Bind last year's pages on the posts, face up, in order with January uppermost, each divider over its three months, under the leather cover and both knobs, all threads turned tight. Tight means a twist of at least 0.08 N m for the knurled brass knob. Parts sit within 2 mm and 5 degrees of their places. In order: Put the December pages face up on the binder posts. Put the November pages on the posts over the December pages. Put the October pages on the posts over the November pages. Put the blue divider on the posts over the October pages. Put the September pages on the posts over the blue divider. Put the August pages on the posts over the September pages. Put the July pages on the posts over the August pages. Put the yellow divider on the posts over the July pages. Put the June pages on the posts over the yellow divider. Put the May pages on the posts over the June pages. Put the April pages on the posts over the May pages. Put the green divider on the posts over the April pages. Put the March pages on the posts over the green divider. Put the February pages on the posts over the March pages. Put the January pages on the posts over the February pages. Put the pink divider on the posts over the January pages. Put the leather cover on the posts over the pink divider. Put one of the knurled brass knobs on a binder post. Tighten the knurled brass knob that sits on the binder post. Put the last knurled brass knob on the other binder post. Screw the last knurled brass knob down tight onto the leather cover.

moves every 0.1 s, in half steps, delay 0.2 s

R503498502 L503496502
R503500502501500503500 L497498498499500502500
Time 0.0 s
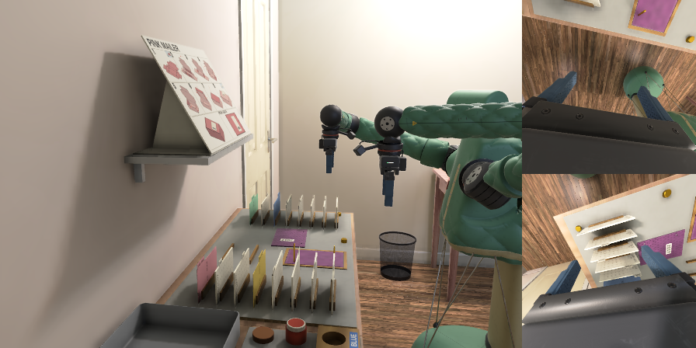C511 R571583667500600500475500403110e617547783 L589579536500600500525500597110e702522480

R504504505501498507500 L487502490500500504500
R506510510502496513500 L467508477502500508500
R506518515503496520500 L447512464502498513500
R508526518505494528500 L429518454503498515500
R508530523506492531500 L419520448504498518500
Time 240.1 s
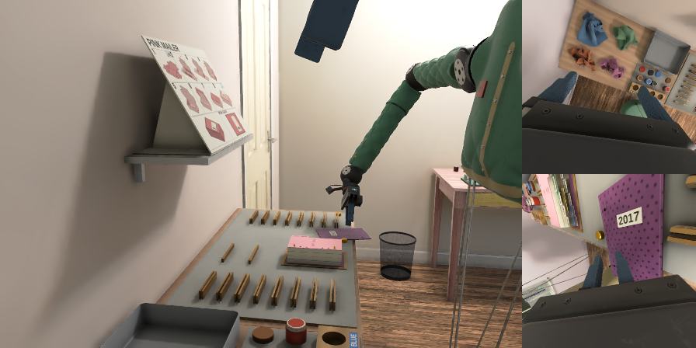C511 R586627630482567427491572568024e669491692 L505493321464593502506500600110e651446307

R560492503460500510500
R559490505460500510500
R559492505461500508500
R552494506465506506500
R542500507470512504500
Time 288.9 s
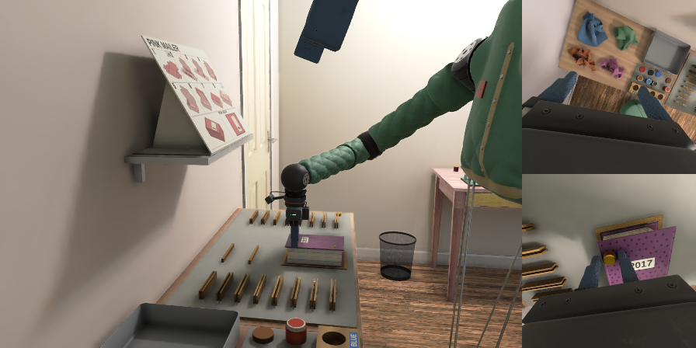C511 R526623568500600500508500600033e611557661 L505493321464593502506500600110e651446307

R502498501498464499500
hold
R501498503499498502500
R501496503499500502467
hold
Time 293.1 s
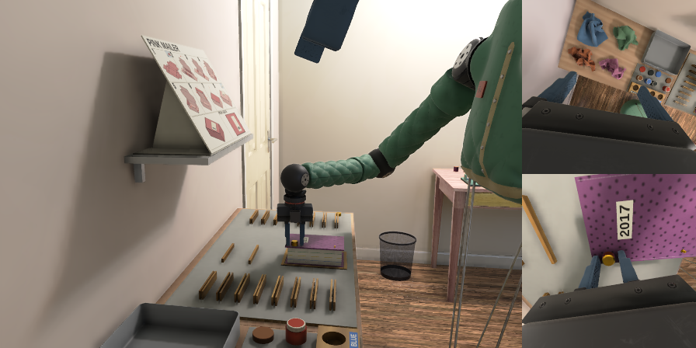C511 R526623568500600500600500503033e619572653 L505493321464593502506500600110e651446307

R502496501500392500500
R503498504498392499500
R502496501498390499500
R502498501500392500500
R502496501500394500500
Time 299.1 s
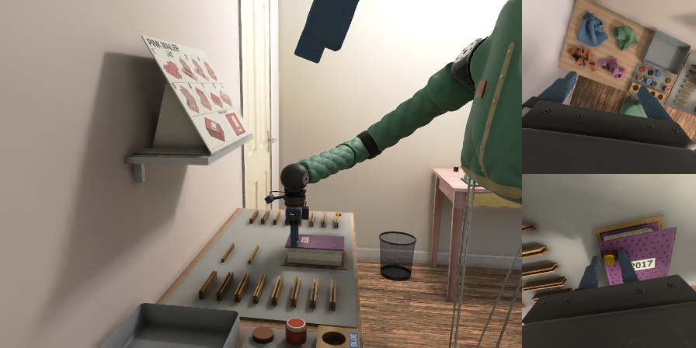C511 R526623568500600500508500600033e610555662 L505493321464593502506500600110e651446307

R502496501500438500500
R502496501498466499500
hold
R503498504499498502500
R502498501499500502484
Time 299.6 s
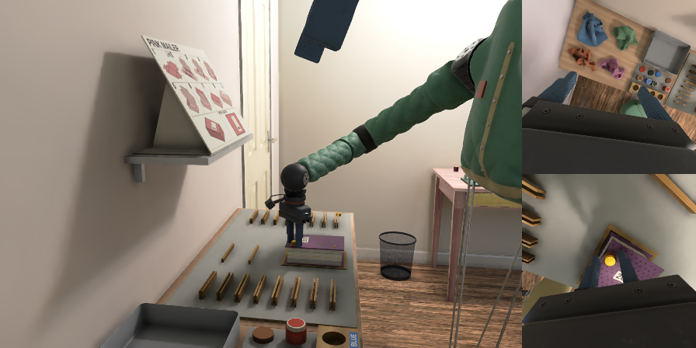C511 R526623567500600500446500584033e607551663 L505493321464593502506500600110e651446307

hold
R502498501
hold
R503498502500504500500
R503498502500524500500
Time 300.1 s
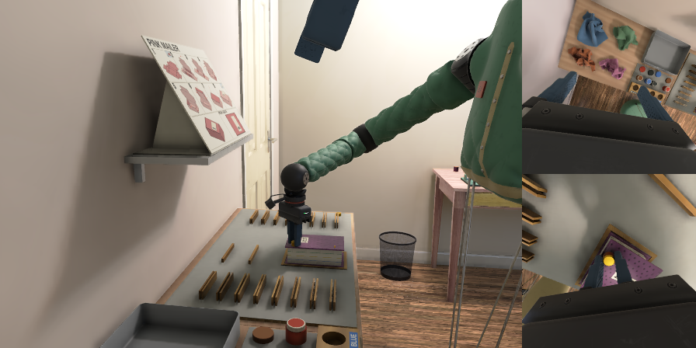C511 R526623568500600499445500584021e607551664 L505493321464593502506500600110e651446307

R503498502500548500494
R503498502500576500500
R503498502500598500500
R503498502500608500500
R503498502501610498500
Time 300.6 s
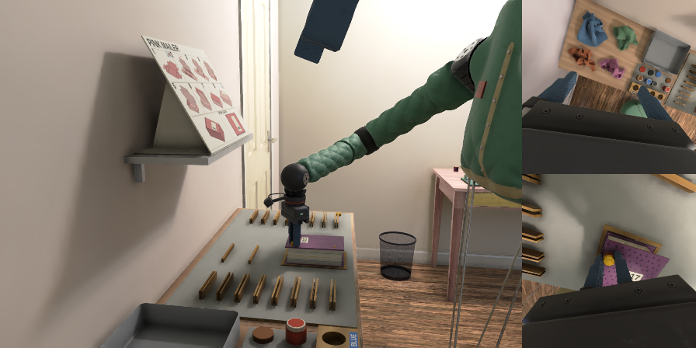C511 R526623568500600500475500597021e609553663 L505493321464593502506500600110e652446307

R504498500501610498500
R504498500500610500500
R504498500500612500500
R502498501500608500500
R502498501500590500500
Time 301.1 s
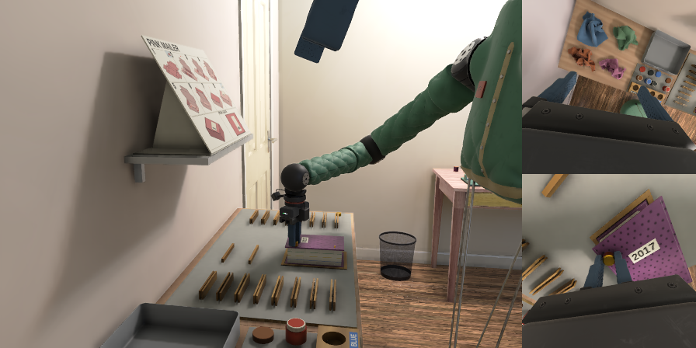C511 R526623568500600500566500575021e614562659 L505493321464593502506500600110e652446307

R501498503500570500500
R501500503500538500500
hold
hold
R503500502500526500492
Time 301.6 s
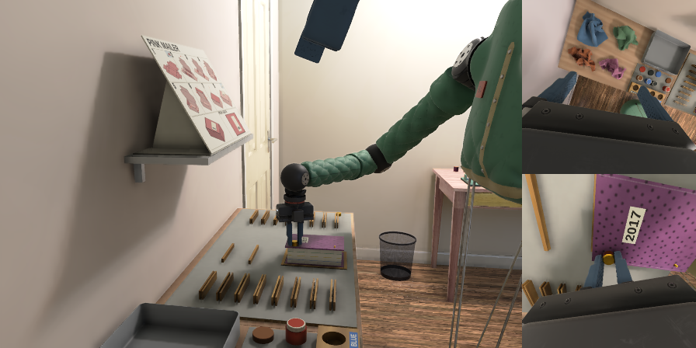C511 R526623568500600500599500516021e618570655 L505493321464593502506500600110e651446307

R503500502500554500500e510532478
R503498502500582500500
R503498502500598500500
R503498502500592500500
R503500502500570500500
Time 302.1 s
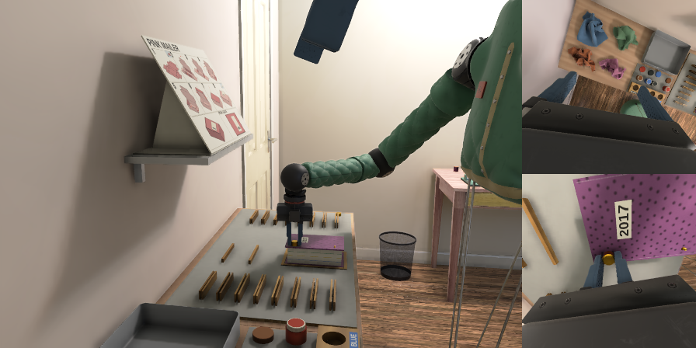C511 R526623568500600500598500482021e620574652 L505493321464593502506500600110e651446307

R503500499500540500500
R504500500500516500500
hold
hold
R503498502500502500517
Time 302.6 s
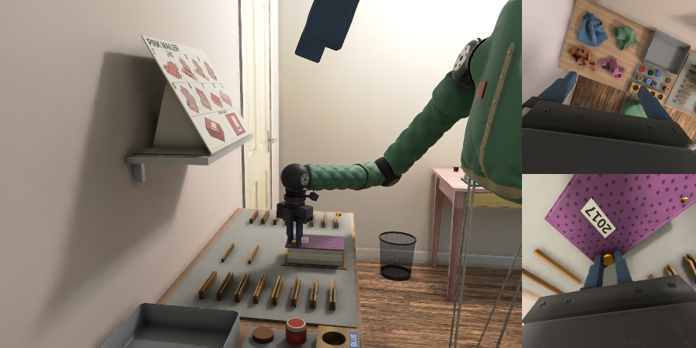C511 R526623568500600500577501436021e624581647 L505493321464593502506500600110e651446307

hold
hold
hold
R502496501
R502484501
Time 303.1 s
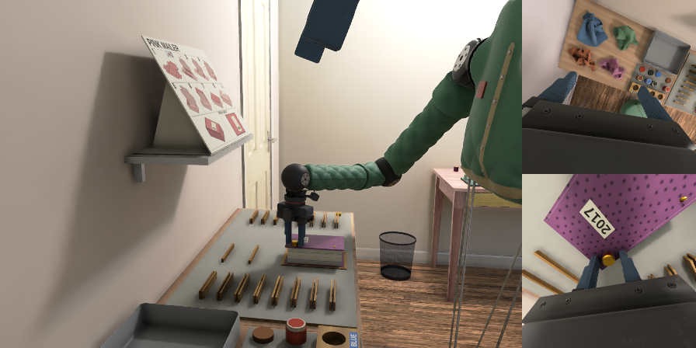C511 R526623568500600500576501435037e624581647 L505493321464593502506500600110e651446307

R502470501
R501462503
R502464501
R502476501
hold
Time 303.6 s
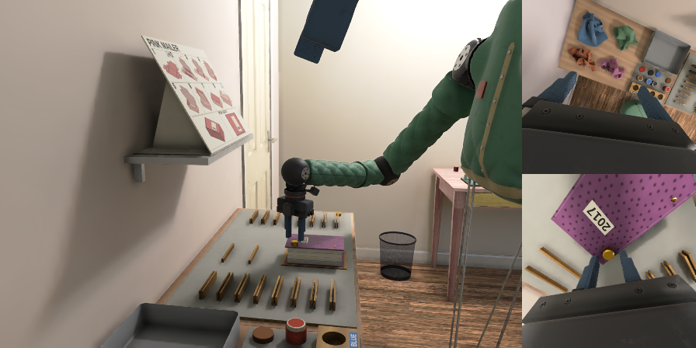C511 R526618568499600500576501435037e623580648 L505493321464593502506500600110e651446307

hold
hold
R508500514500504500500
R515500527500510500500
R525502550500520500500
R533502569500528500500
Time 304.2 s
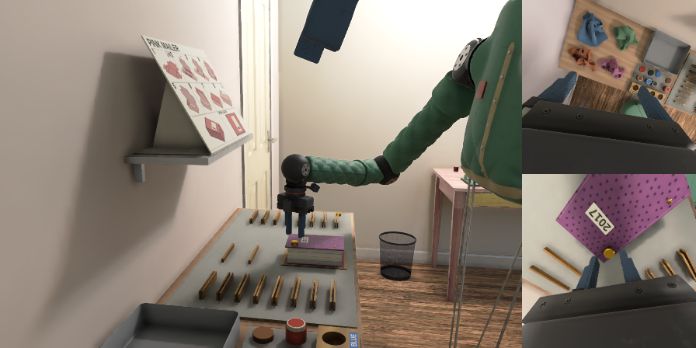C511 R527616569500600500575500433037e623580648 L505493321464593502506500600110e651446307

R540504584500536500500
R544506590498538499500e572482535
R544506590498540499500
R544506590500540500500
R543506592502540501500
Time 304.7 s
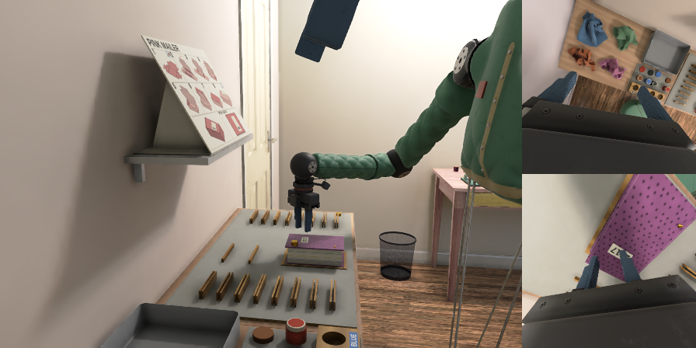C511 R536617588500600500553500415037e638575657 L505493321464593502506500600110e651446307

R544506590500538500500
R544506590500538500500
R544506593500538500500
R544508593500540500500
R544508593500540500500
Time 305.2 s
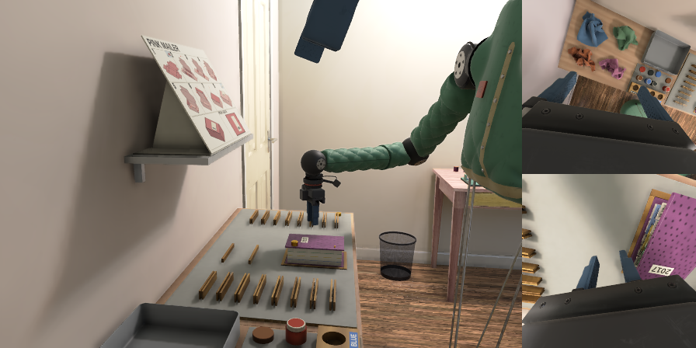C511 R547619611500600500520500402037e658565668 L505493321464593502506500600110e651446307

R545506591500540500500
R543504588500538500500e556458519
R543506592500538500500e556460515
R544508593500540500500e555462512
R545508591500540500500e551464510
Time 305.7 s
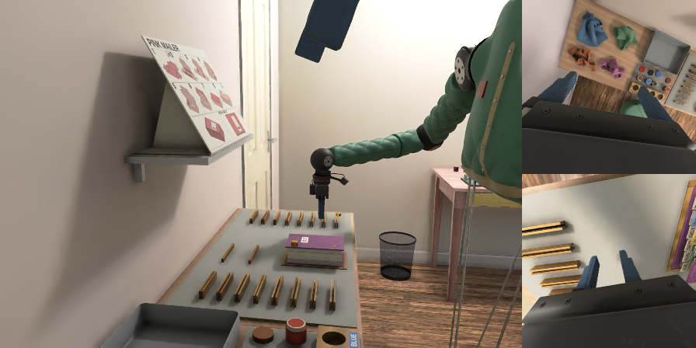C511 R559621634500600499485499401037e675551675 L505493321464593502506500600110e651446307

R545506589500538500500e550474505
R543506592501538498500e548482499
R545506589501538498500e548492492
R544506590502540501500
R544508590502540501500
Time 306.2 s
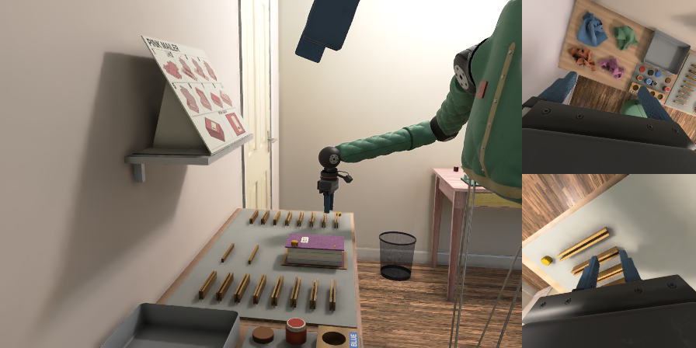C511 R570623657500600499452499412037e690542677 L505493321464593502506500600110e651447307

R544508593500538500500
R544506590500538500500
R542508585500538500500
R537514578501534498500
R531524560501526498500
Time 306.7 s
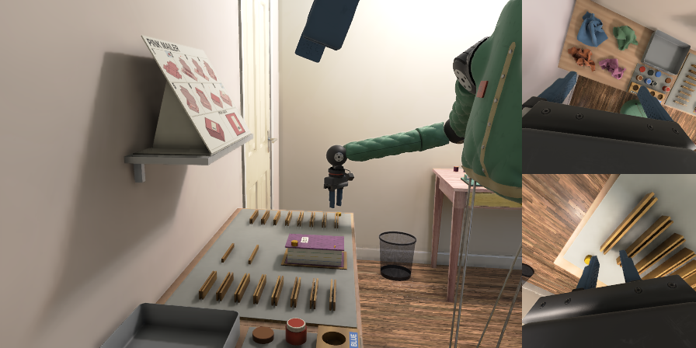C511 R581625681499600499424499435037e704544672 L505493321464593502506500600110e651446307

R517530539502516501500
R508530518502508501500
R504524505
R503514499
R503506499
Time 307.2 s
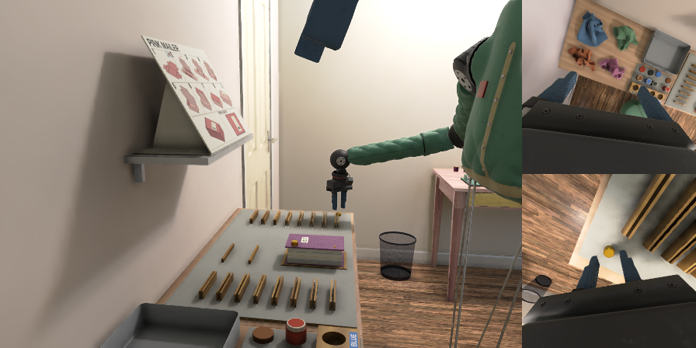C511 R587632692500600499414499449037e707548668 L505493321464593502506500600110e650447307

R502500501
hold
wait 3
R503502499
R503508499
R500516500
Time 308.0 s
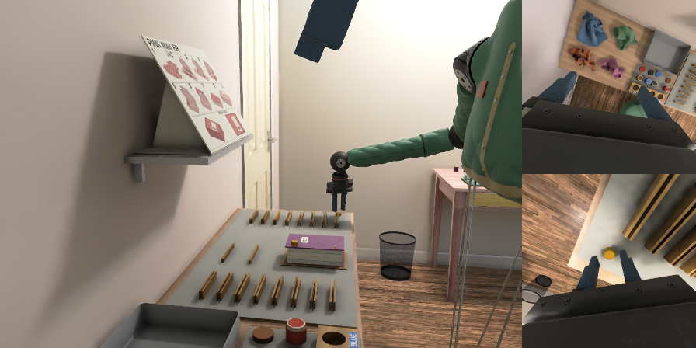C511 R587634692500600500414500449037e707549668 L505493321464593502506500600110e650446307

R500520500e487504502
R500518500
R500512500
hold
hold
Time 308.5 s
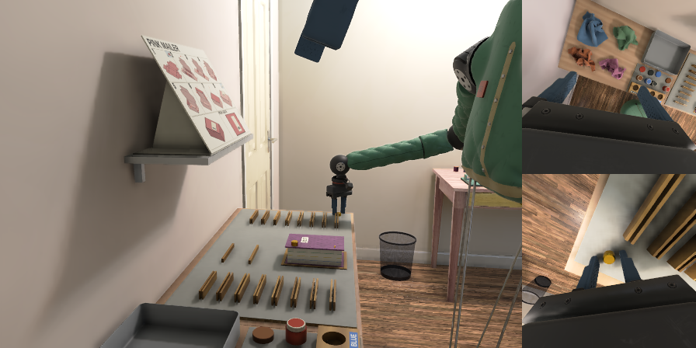C511 R586638692500600500414500449037e706550668 L505493321464593502506500600110e650446307

R503498499500500500462
hold
hold
hold
hold
hold
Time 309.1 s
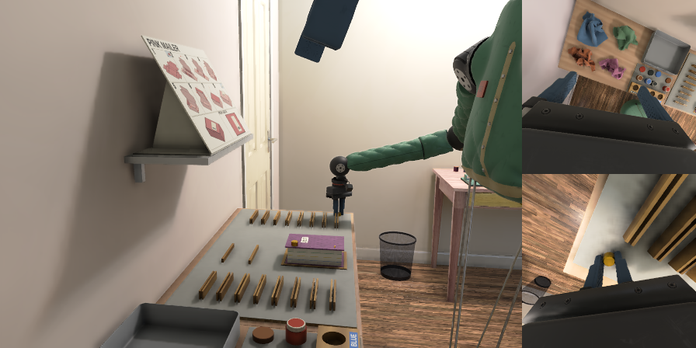C511 R586639692500600500414500449021e706551668 L505493321464593502506500600110e650446307

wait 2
R502490501
R502478501
R500462496500498500500
R500450484500496500500
R495444460500490500500
R490450435500484500500
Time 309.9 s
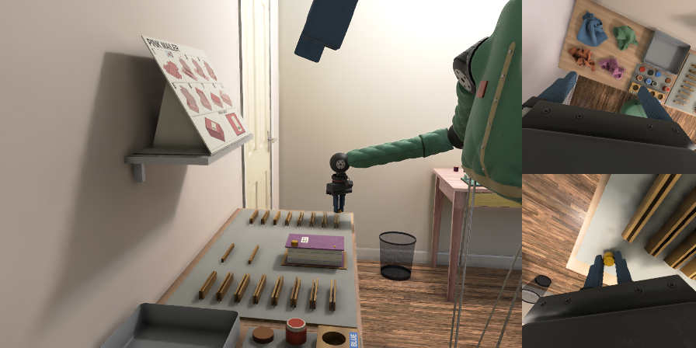C511 R586634691500600500415500448021e706549668 L505493321464593502506500600110e650446307

R481456414500476500500
R480462400498472499500e480480519
R478462392498472499500e475480520
R479464393497472501500e467484518
R479464393499472502500
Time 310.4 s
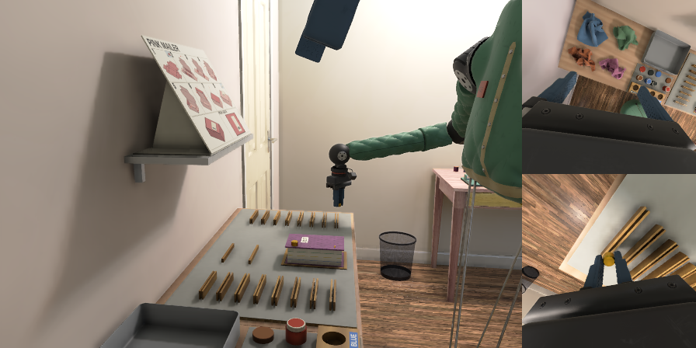C511 R582622671500600500426500433021e706544671 L505493321464593502506500600110e650447307

R479464390500470500500
R480464391498472499500
R479464394497472501500
R479474390497470501500
R478482392500470500500
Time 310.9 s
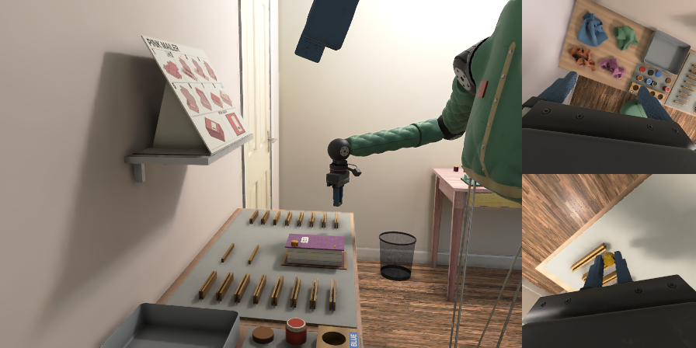C511 R575613643500600500445500417021e697541676 L505493321464593502506500600110e650446307

R478490392500470500500
R477496389497470501500
R478500387497470501500
R479502385497470501500
R479500385500470500500
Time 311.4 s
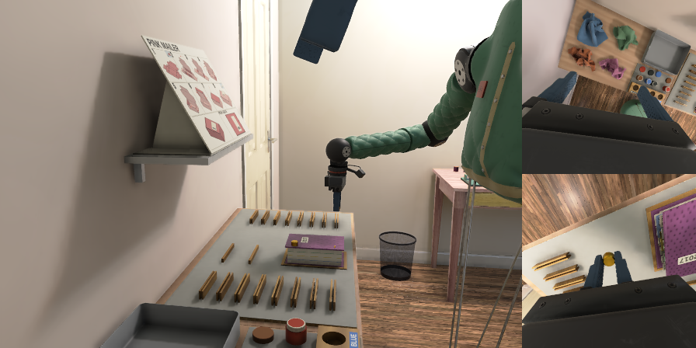C511 R569610614500600500469500405021e680547677 L505493321464593502506500600110e650446307

R478500387500470500500e423594441
R476500386500470500500e421592436
R479500390497470501500
R479500390497470501500
R481500398498474499500
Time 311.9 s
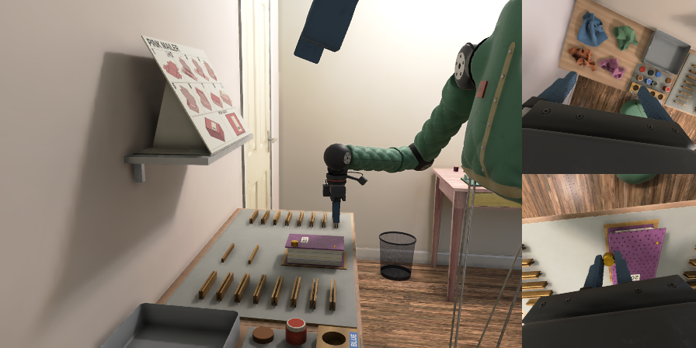C511 R562611584500600500496500400021e662570664 L505493321464593502506500600110e651446307

R485502416500478500500e423534457
R489502437500482500500e431508480
R496504470e459496496
R500504491
R503504502
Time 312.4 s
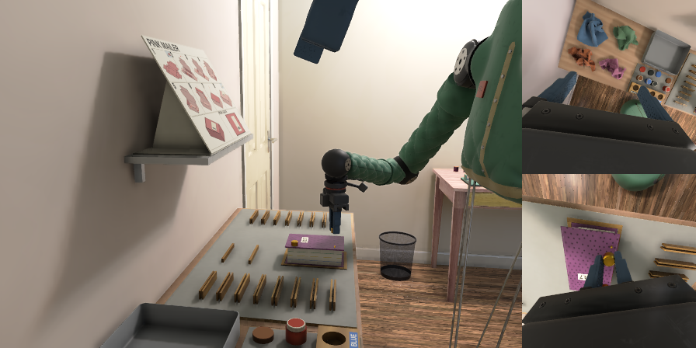C511 R557612562500600500516500401021e642581653 L505493321464593502506500600110e651446307

hold
hold
R502500501
hold
hold
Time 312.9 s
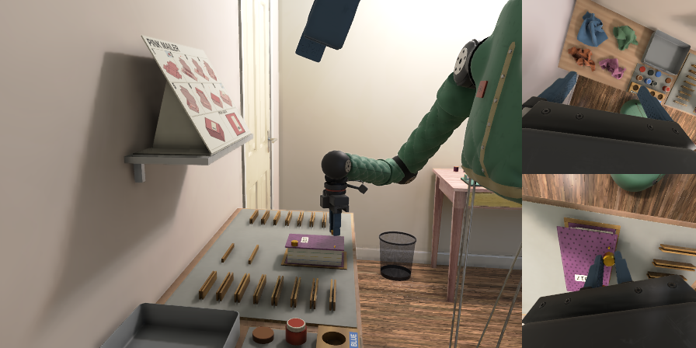C511 R557613561501600500516500401021e641581653 L505493321464593502506500600110e651446307

R501504503
R503512504
R503524502
R502532501
R502532501
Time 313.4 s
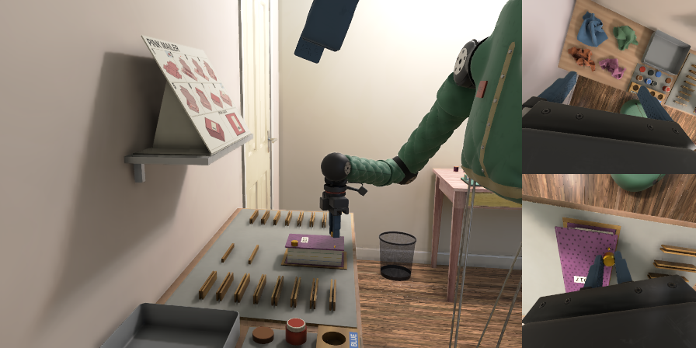C511 R557615561501600500516500401021e641581653 L505493321464593502506500600110e651446307

R502528501
R502520501
R502514501
R503508502
hold
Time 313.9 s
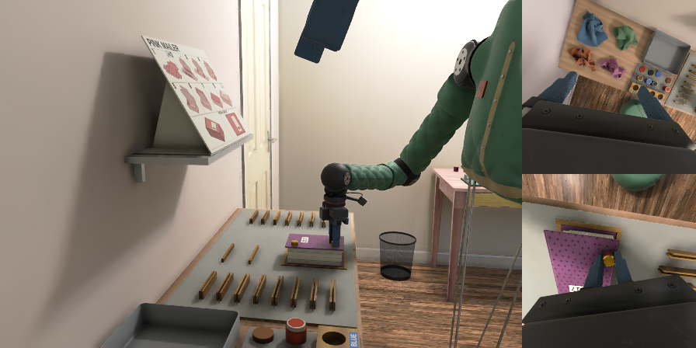C511 R557622561501600500516500401021e644582652 L505493321464593502506500600110e651446307

hold
R503502502
R503498502
R503492502
R503488502
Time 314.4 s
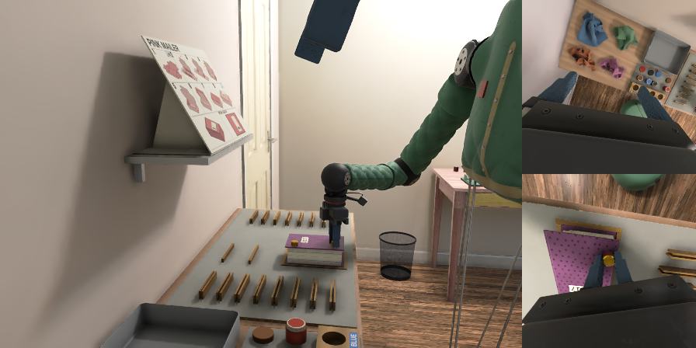C511 R557622561500600500516500401021e644582652 L505493321464593502506500600110e651446307

R502488501
hold
hold
hold
R501500503
R499504502
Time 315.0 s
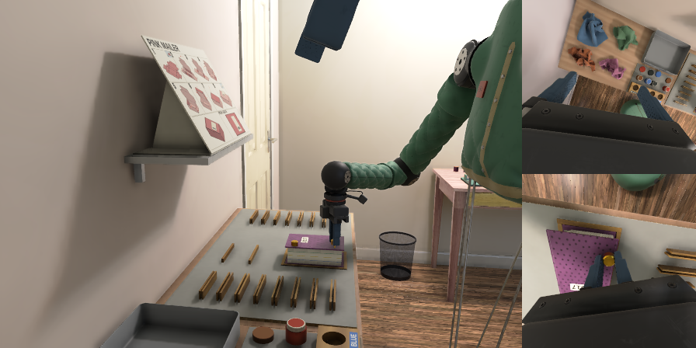C511 R557621561501600500516500401021e643582652 L505493321464593502506500600110e651446307

R499508502
R502510501
R502508501
R502508501
hold
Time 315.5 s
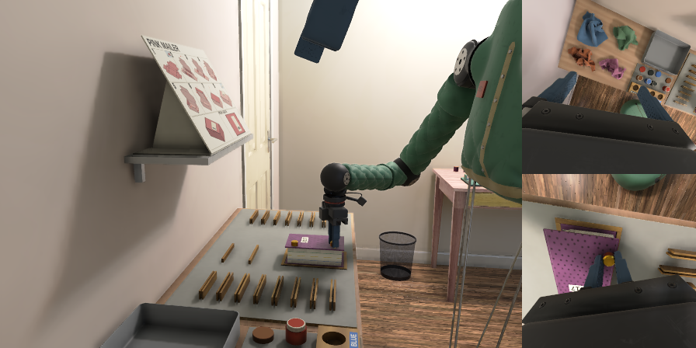C511 R556622561500600500516500401021e643582651 L505493321464593502506500600110e651446307

hold
R502502501
R502498501
R502492501
R503488502
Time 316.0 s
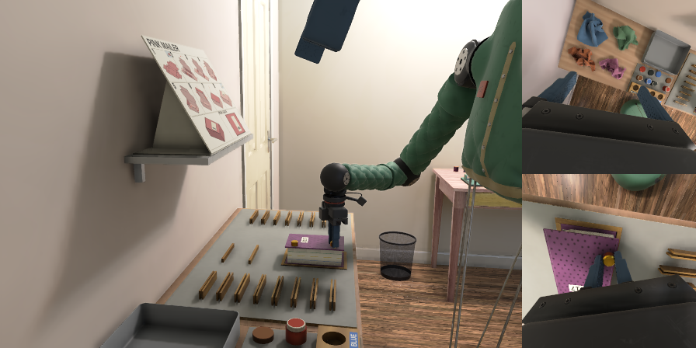C511 R556622561501600500516500401021e643582651 L505493321464593502506500600110e651446307

R503488502
hold
hold
hold
R505500503
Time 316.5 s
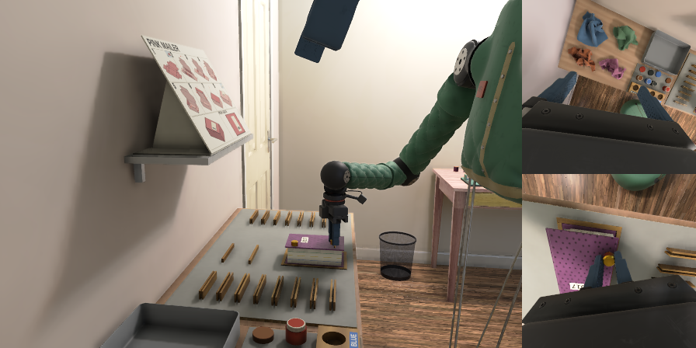C511 R556621561501600500516500401021e643582652 L505493321464593502506500600110e651446307

R508504502
R508508502
R505512503
R503510502
hold
R503500502
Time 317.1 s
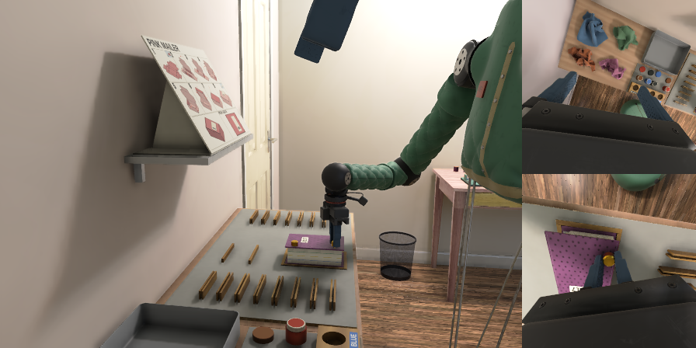C511 R557622561501600500516500401021e644582652 L505493321464593502506500600110e651446307

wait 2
R503500502500520500500
R503500502500544500500
R503500502500572500500
R503500502500594500500
R503500502500604500500
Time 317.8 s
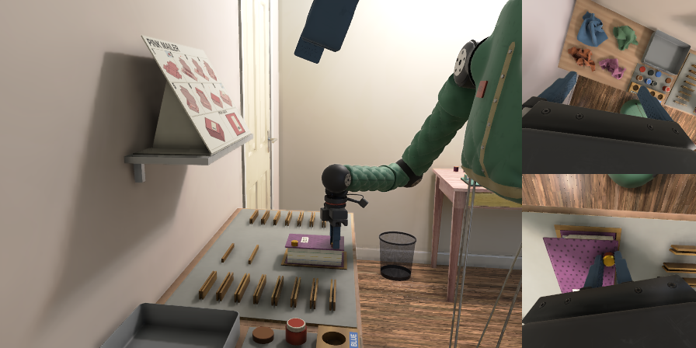C511 R557623561500600500502500400021e646584650 L505493321464593502506500600110e651446307

R503500502500604500500
R502500501500602500500
R503500502500600500500e534560414
R503500502500586500500e515534449
R503500502498562499512e495504493
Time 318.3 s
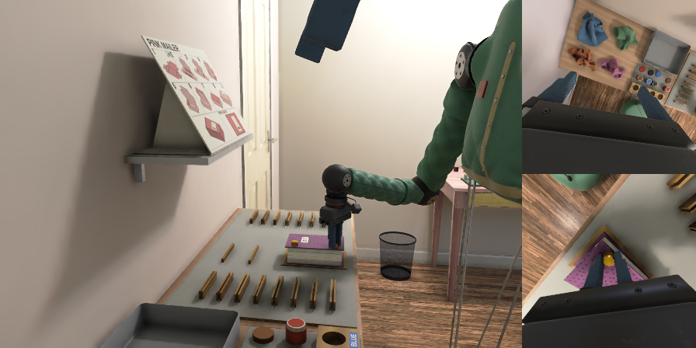C511 R557623561500600500424500435021e657599633 L505493321464593502506500600110e651446307

R503500502498534499500
hold
Re489500499
R502498501500496500500e483492511
R500498500500476500500e462464552
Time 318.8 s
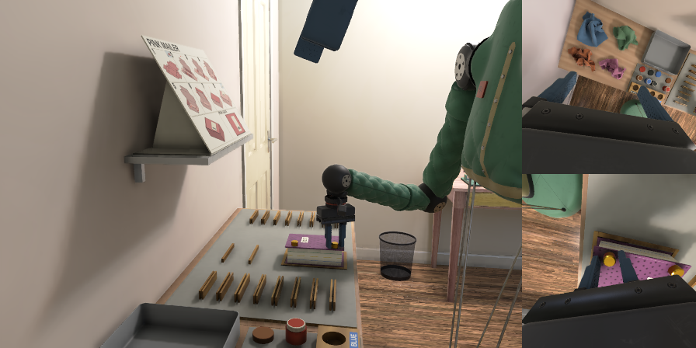C511 R557623562500600499403500476033e660602628 L505493321464593502506500600110e651446307

R502498501500450500500e450446573
R500496504500420500500
R501498503499400502500
R501498503499388502500
R503498502498390499500
